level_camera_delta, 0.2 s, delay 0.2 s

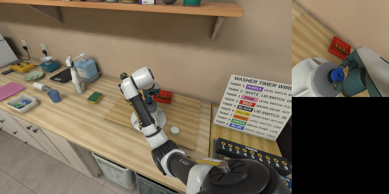R 16 464 534, 0 100 1, 38 0 93, 15, tips 14 26 124, 15 67 125, 6 44 63, -10 42 56, -22 42 51. Base. Head -35 40. Camera 1537, 0 65 76, 100 0 0

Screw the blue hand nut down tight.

R500499500500500500507t500495500i500506500m500500500r500499500l501499501 B500500500
